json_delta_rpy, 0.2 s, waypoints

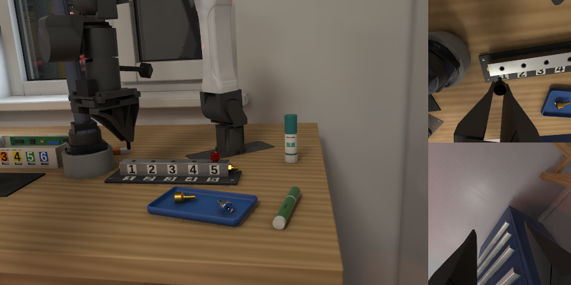R 397 -294 121, 2 2 -100, -6 100 2, 75. L 97 59 84, 0 -3 -100, 86 50 -1, 17. Camera 844 -134 259, -86 43 -25, 46 89 -6

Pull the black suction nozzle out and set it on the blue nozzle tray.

{"left": {"position": {"x": -0.7, "y": 3.3, "z": 9.2}, "rotation": {"roll": 0.4, "pitch": 0.1, "yaw": 0.0}, "grip": 0.09}}
